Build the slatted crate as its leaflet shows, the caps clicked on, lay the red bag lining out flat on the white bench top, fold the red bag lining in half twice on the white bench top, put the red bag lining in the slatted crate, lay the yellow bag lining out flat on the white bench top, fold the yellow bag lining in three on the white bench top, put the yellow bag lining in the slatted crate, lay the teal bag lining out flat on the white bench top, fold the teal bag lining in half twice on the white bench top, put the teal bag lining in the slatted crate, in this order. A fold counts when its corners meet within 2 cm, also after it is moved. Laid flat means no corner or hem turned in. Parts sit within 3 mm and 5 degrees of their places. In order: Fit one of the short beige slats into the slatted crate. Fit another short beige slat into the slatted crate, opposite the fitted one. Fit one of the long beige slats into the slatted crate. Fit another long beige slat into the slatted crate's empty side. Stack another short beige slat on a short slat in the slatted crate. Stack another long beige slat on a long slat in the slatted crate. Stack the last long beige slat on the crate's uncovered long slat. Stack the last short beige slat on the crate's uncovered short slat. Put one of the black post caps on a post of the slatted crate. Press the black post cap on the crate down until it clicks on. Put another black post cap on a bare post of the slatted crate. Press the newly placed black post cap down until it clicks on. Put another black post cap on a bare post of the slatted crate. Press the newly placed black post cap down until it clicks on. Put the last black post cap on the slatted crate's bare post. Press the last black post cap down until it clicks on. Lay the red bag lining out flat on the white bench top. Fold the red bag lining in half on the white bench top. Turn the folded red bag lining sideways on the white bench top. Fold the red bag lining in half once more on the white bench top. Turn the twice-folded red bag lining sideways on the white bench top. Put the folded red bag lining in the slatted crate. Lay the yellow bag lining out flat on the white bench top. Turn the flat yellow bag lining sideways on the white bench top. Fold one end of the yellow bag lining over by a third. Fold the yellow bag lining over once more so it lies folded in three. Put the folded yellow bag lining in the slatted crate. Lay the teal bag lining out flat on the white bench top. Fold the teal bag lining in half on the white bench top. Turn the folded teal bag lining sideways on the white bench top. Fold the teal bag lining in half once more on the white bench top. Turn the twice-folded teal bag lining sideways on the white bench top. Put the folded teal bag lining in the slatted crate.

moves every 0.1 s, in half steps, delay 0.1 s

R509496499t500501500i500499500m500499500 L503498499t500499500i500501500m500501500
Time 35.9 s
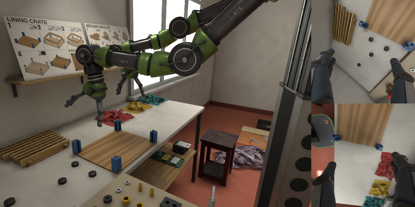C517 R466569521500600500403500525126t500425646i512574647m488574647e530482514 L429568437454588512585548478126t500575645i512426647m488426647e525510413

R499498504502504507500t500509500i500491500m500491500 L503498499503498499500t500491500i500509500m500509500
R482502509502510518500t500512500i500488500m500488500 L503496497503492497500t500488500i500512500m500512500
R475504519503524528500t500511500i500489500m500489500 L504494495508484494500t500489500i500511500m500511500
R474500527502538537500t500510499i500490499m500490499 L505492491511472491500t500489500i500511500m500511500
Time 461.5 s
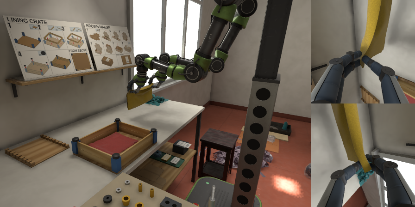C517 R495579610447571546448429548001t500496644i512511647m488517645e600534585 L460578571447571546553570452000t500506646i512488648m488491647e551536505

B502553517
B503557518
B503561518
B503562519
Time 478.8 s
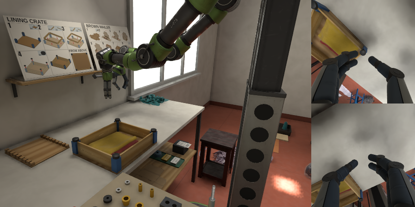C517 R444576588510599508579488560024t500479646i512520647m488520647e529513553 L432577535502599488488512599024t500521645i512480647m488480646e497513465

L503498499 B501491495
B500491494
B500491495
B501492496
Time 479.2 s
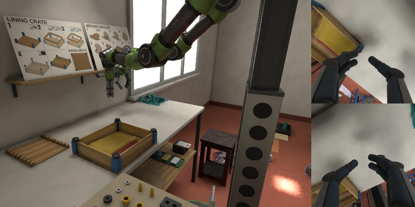C517 R447577594510599508580488559024t500479646i512520647m488520647e531513556 L435577541502599488489512599024t500521645i512480647m488480646e498513469

B501493497
B500495497
hold
hold
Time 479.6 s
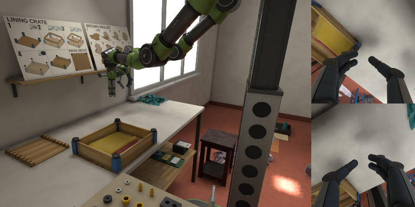C517 R449577598510599508580488558024t500479646i512520647m488520647e533513559 L436577545501599488490512599024t500521645i512480647m488480646e499513472

B500499499
B501498499
B501497499
B500496498
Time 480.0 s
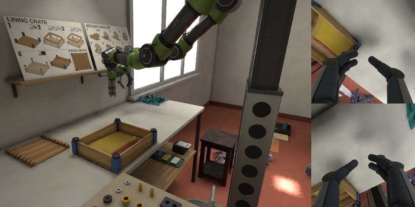C517 R449576598510599508581488558024t500479646i512520647m488520647e533513560 L436577545501599488490512599024t500521645i512480647m488480646e499513473

B500495497
B500495497
B501495498
B500495498
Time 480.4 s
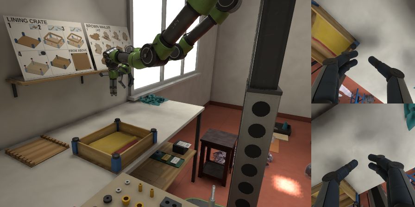C517 R451576601510599508581488557024t500479646i512520647m488520647e535513562 L438576549501599488491512599024t500521645i512480647m488480646e500513476

B500495498
B500496497
B501497498
B500498498
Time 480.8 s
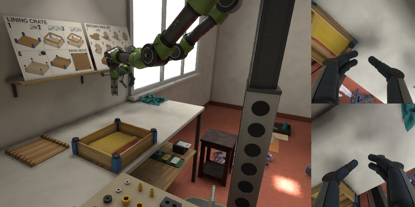C517 R453577604509599508581488557024t500479646i512520647m488520647e536513565 L439576552501599488492512599024t500521645i512480647m488480646e500513478

B500498499
hold
hold
hold
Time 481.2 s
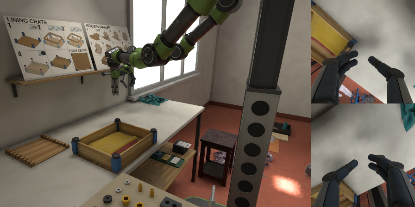C517 R453577605509599508582488557024t500479646i512520647m488520647e537513565 L440577552501599488492512599024t500521645i512480647m488480646e501513479

R501498496500500500500
hold
hold
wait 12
B499496497
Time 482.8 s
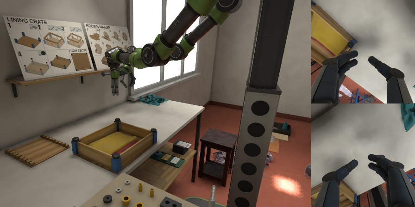C517 R453577605509599508581488557024t500479646i512520647m488520647e537514565 L439577552501599488492512599024t500521645i512480647m488480646e501513479

B496486488
B491472475
B486460465
B484453460
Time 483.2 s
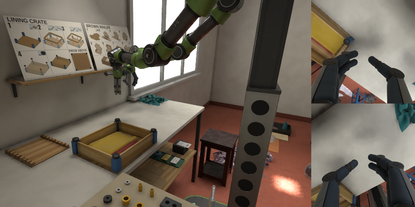C517 R460576612511599508583487554024t500479646i512520647m488520647e544514571 L445577560502599489495511599024t500521645i512480647m488480646e505513486

B484454460
B486461465
B491473476
B496487489
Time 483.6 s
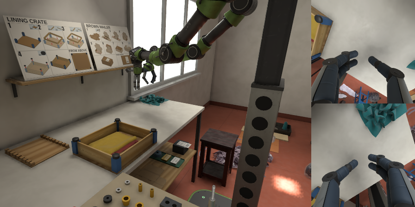C517 R495577643510599506589489544024t500479646i512520647m488520647e570514590 L474576594499599487507513599024t500521645i512480647m488480646e522513510

B501493496
B506487495
B510473490
B513460485
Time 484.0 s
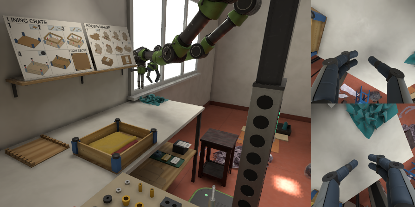C517 R499576647511599507590487541024t500479646i512520647m488520647e575513595 L477576598500599489509511599024t500521645i512480647m488480646e525513517

B514451482
B516446480
B516444480
B516447481
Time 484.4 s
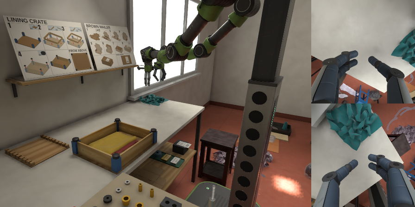C517 R516577675511599505592488537024t500479646i512520647m488520647e587513616 L490577627498599488514512598024t500521645i512480647m488480646e533512541

B514453483
B513461485
B510471488
B506482493
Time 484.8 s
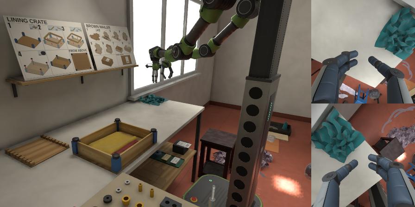C517 R533577701511599505594488532024t500479646i512520647m488520647e603514640 L505577655498599488520512597024t500521645i512480647m488480646e544513568

hold
hold
hold
hold
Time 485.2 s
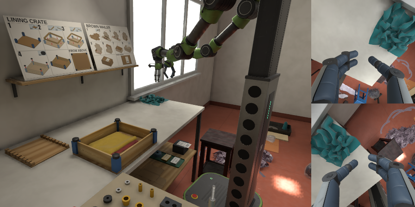C517 R535577704511599505594488531024t500479646i512520647m488520647e604514642 L507577658498599488521512597024t500521645i512480647m488480646e545513570

hold
hold
hold
hold
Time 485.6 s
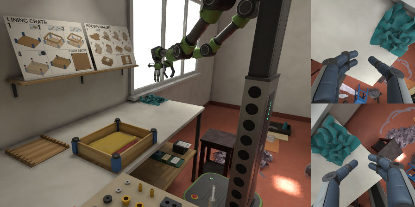C517 R535577704511599505594488531024t500479646i512520647m488520647e604513642 L507577658498599488521512597024t500521645i512480647m488480646e544513570

hold
hold
hold
hold
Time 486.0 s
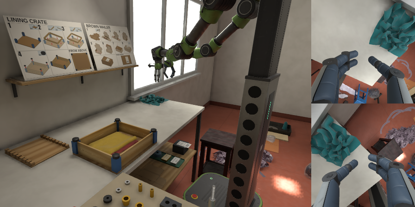C517 R535577704511599505594488531024t500479646i512520647m488520647e604514642 L507576658498599488521512597024t500521645i512480647m488480646e545513570

hold
R504498501 L504498501
R505498504 L505498504
R506496506 L506498506
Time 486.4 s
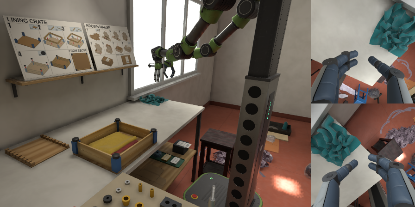C517 R535577705511599505594488531024t500479646i512520647m488520647e604513643 L507577659498599488521512597024t500521645i512480647m488480646e545513571

R506496506 L506498508
R508498509498502499500 L508498509
R506498506 L506498508
R504498506 L504496506
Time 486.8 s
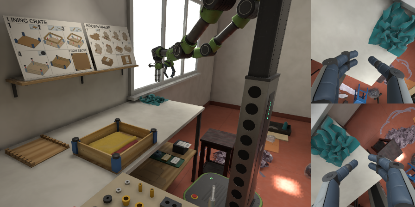C517 R536577706511599505594488531024t500479646i512520647m488520647e604513644 L508577660498599488521512597024t500521645i512480647m488480646e545511572

hold
hold
hold
L501500496
R501504496e497502503 L501506496e496500505
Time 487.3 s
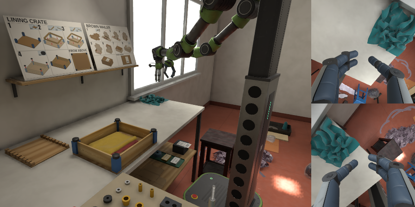C517 R537577707512599504595488530024t500479646i512520647m488520647e604512645 L508576661498599488521512597024t500521645i512480647m488480646e545511573

R501514496e497512503 L501516496e496510505
R501530496e497526503 L501528496e496524505
R501542496e497538503 L501542496e496536505
R501556496e496544505 L501556496e496544505
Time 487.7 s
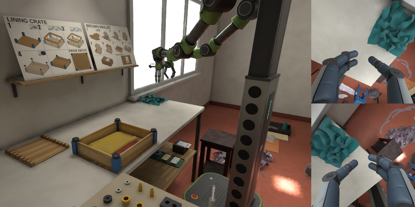C517 R537579707512599504595488530024t500479646i512520647m488520647e604514645 L509579661498599488521512597024t500521645i512480647m488480646e545513573

R501562496e494548504 L501562496e496546507
R501562496e494548504 L501562498e496546507
R501556498e496548505 L501558498e496548507
R501554498e496550505 L501554496e496550505
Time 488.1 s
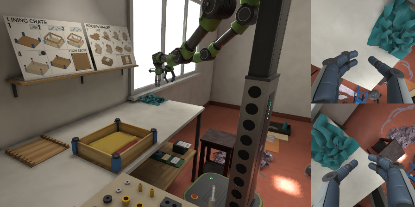C517 R537589707512599504595488530024t500479646i512520647m488520647e604522645 L509589661498599488521512597024t500521645i512480647m488480646e545521573

R501552496e497550503 L501554496e496550505
R501550496e497550503 L499550496e497550503
R499550496e497550503 L499552496e496548505
R499552496e497550503 L499550496e496550505
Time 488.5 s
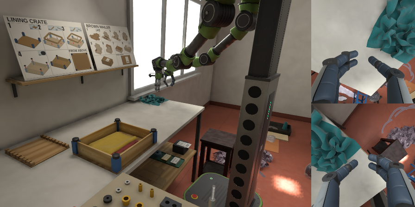C517 R537598707512599504595488530024t500479646i512520647m488520647e604532645 L509598661498599488521512597024t500521645i512480647m488480646e544530573

R501554496e496550505 L501556496e496550505
R501554498e496550505 L501554496e496550505
R501554498e496550505 L501554496e496550505
R501552498e497550503 L501552496e496550505
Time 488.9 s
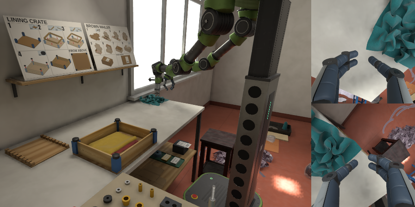C517 R537609707512599504595488530024t500479646i512520647m488520647e604543645 L508609661498599488521512597024t500521645i512480647m488480646e544542573

R501552496e497550503 L501554496e496550505
R501552496e497550503 L501554496e496548505
R501548496e497550503 L501548496e496548505
R501536496e497548503 L501536498e497548503
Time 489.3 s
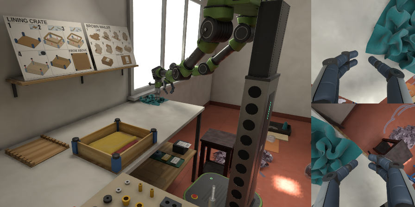C517 R537616707512599504595488530024t500479646i512520647m488520647e604550645 L509617661498599488521512597024t500521645i512480647m488480646e544548573

R501522498e497534503 L501522498e497532503
hold
hold
L501498496
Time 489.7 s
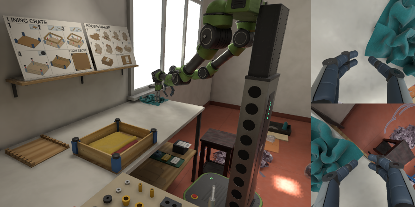C517 R537621707512599504595488530024t500479646i512520647m488520647e604557645 L508622661498599488521512597024t500521645i512480647m488480646e545556573

hold
hold
hold
R501504496 L501504496
R501508496 L501510496
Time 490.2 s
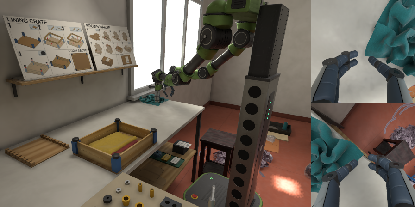C517 R537622707512599504595488530024t500479646i512520647m488520647e604557645 L509622661498599488521512597024t500521645i512480647m488480646e545556573

R502520494 L501522496
R502530494 L501530496500502500500
R501534496 L504536495
R501534496 L504534495
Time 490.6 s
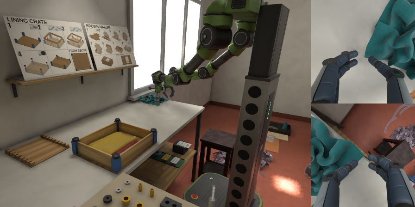C517 R537625707512599504595488530024t500479646i512520647m488520647e604557645 L509625661498599488521512597024t500521645i512480647m488480646e544555573

R501526496 L504526495
R501518496 L501516496
hold
hold
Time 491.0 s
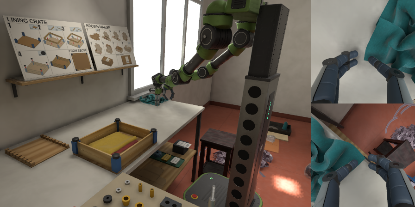C517 R537630707512599504595488530024t500479646i512520647m488520647e603556645 L509629661498599488521512597024t500521645i512480647m488480646e544554574

Rt500499500
hold
hold
R503502492 L499502489
R502502488 L496504480
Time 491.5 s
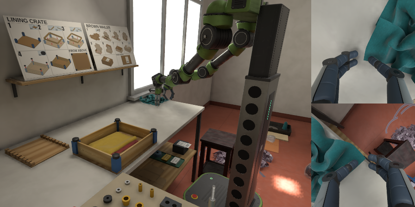C517 R537630707511599504595488530023t500480645i512520647m488520647e603556645 L509630661498599488521512597023t500520645i512480647m488480646e544554574

R503502478 L494504462t500501501
R505502468t500498501 L489504446
R507502456 L485504425t500502501
R508502446 L482504409
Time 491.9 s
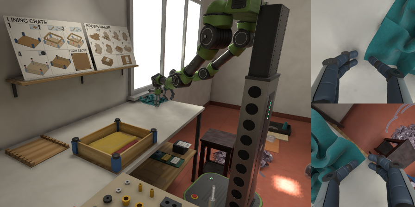C517 R537630704511599504595488530023t500480645i512520647m488520647e604558643 L508629656497599489521512597024t500521646i512480647m488480646e545559570

R510502440t500497501 L482504399
R509504437 L479504394
R509504437 L480506392
R509504437 L478506391
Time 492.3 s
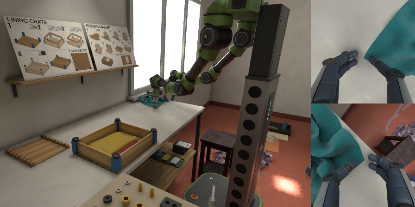C517 R538630695511599504595488530023t500479645i512520647m488520647e608565636 L504629641497599489521511597025t500522646i512480647m488480646e547569557

R509504436 L478506391t500499500
R507504435 L480504392
R509504436t500497501 L480504392
R509504437 L479504394
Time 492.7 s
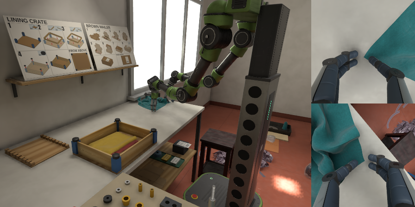C517 R539630684511599504595488530024t500479645i512520647m488520647e612572627 L500629622497599489521511597024t500521646i512480647m488480646e551577542

R509504436 L479504394
R509504436 L479504394
R509504436 L480504392
R509504436 L480504392
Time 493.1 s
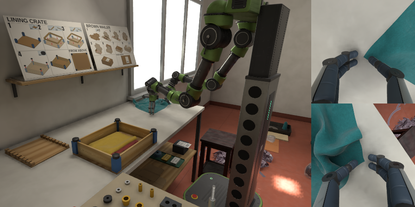C517 R540630675511599504595488530024t500479645i512520647m488520647e615575622 L497629608497599489521511597024t500521646i512480647m488480646e553580535

R509504436t500497501 L482504392
R509504436 L481504394
R510504438 L481504394
R510504438t500497501 L483504395
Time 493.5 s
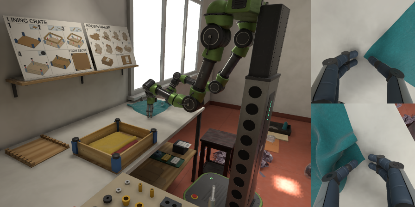C517 R541630666511599504595488530024t500479645i512520647m488520647e619578616 L493629591497599489521511597024t500521646i512480647m488480646e557583526

R517504438 L489504397
R524504436 L500504401
R538506437 L518504411
R552506440 L538504418
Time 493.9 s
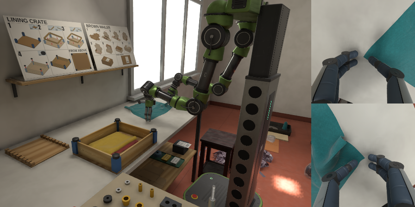C517 R543630656511599504595488530024t500479646i512520647m488520647e623581611 L491630575497599489521511597024t500521645i512480647m488480646e561585520

R569506441 L559504427
R581506441 L573504434t500501500
R590506442 L582504439
R595506446 L587502443
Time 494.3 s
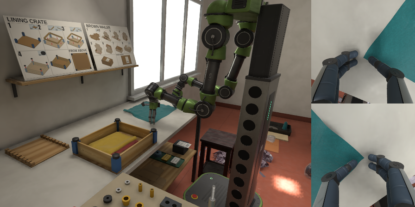C517 R553630647510599504595489530026t500477646i512520647m488520647e633584603 L500630564497599489521511597024t500521645i512480647m488480646e571586513

R596506452 L591502451
R598506459t500500501 L594502460
R600506473t500501500 L596502473
R602506486 L597502487
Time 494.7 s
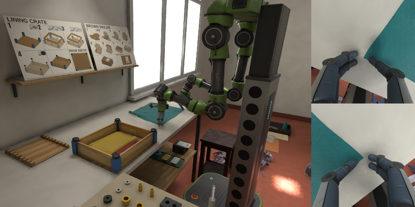C517 R568629639510599504595489530026t500477646i512520647m488520647e647586594 L514630556497599489521512597024t500521645i512480647m488480646e585585505

R603508501t500502500 L599502502
R601506513 L597502512
R591506518t500502500 L587502517
R578506518 L575502517
